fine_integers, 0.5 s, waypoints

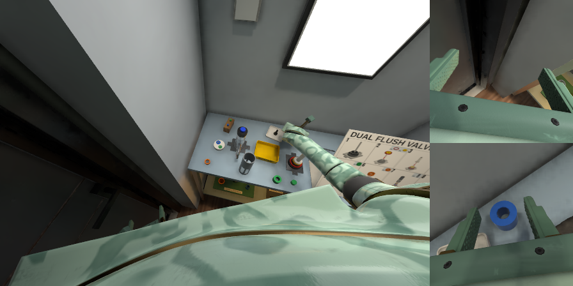R 474 -547 59, 52 -64 -57, -78 -63 0, 60. L 211 242 24, 76 20 -61, 25 -97 -1, 110. Base. Camera 92 -15 671, 53 -11 -84, -21 -98 0
47435,-54731,5918,22318,-10738,11735,5982,21076,24153,2361,-26996,-3443,-13200,11000,0,0,0

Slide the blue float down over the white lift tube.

48096,-55404,3483,22402,-10676,11647,5982,21076,24152,2357,-26995,-3446,-13201,11000,9,-5,6
